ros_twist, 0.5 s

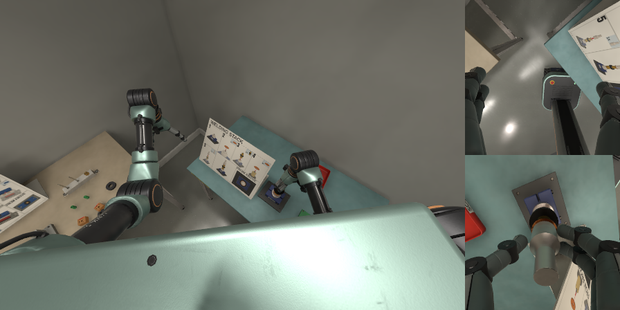R 338 -279 199, 0 0 -100, -44 90 0, 35, tips 0 -27 145, 12 25 146, -12 25 146. L 573 239 311, 0 0 -100, 0 -100 0, 126, tips 0 75 145, 12 -74 147, -12 -74 147. Base. Camera 120 -8 901, 50 -6 -86, -12 -99 0

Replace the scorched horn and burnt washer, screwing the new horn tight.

right_twist: {linear: {x: 0.001, y: 0.003, z: -0.001}, angular: {x: 0.00, y: 0.00, z: 1.81}}
right_gripper: {position: 0.035}
right_thumb: {thumb_x: 0.000, thumb_y: 0.000, thumb_z: 0.000}
right_index: {index_x: 0.000, index_y: 0.000, index_z: 0.000}
right_middle: {middle_x: 0.000, middle_y: 0.000, middle_z: 0.000}
left_twist: {linear: {x: 0.000, y: 0.000, z: 0.000}, angular: {x: 0.00, y: 0.00, z: 0.00}}
left_gripper: {position: 0.126}
left_thumb: {thumb_x: 0.000, thumb_y: 0.000, thumb_z: 0.000}
left_index: {index_x: 0.000, index_y: 0.000, index_z: 0.000}
left_middle: {middle_x: 0.000, middle_y: 0.000, middle_z: 0.000}
cmd_vel: {linear: {x: 0.000, y: 0.000}, angular: {z: 0.000}}
